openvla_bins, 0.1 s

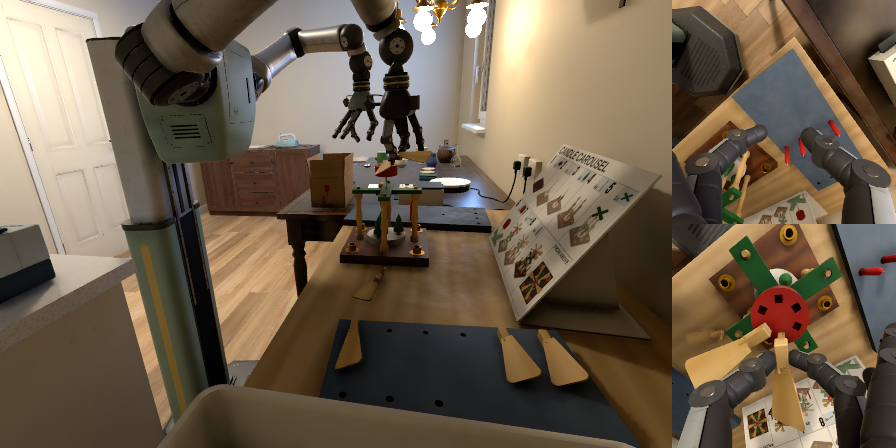R 151 -177 840, 7 93 37, 66 -32 68, 8, tips 0 -15 145, 23 91 139, 0 10 146, -23 82 143. L 95 -303 1172, 6 95 32, 84 -22 50, 30, tips 0 25 145, 23 -102 129, 0 -23 147, -23 -101 130. Base. Camera 371, -5 -95 -32

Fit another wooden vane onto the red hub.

128 128 128 128 128 128 0 128 128 128 128 128 128 128 128 128 128 128 128 128 128 128 128 128 128 61 128 128 128 128 128 128 128 128 128 128 128 128 128 128 128
